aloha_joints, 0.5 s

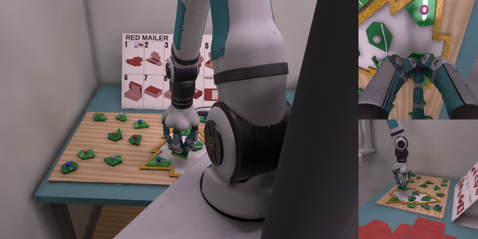R joints 37 22 135 0 23 -108, 350 -216 851, 0 0 -100, 33 95 0, 10, tips 0 -12 147, 12 -4 147, 8 11 146, -8 11 147, -12 -4 147. Torso joints 678. Base. Camera -73 354 1412, 51 -67 -55, -80 -60 0
[0.641, 0.377, 2.361, -0.001, 0.399, -1.879, 0.06, 0.000, -0.012, 0.147, 0.012, -0.004, 0.147, 0.008, 0.011, 0.146, -0.008, 0.011, 0.147, -0.012, -0.004, 0.147, 0.678, 0.000, 0.000, 0.000]

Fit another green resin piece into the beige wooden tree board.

[0.560, 0.455, 2.235, 0.000, 0.455, -1.751, 0.00, 0.000, -0.009, 0.145, 0.004, -0.002, 0.143, 0.005, 0.008, 0.144, -0.003, 0.005, 0.143, -0.007, -0.002, 0.144, 0.678, 0.000, 0.000, 0.000]
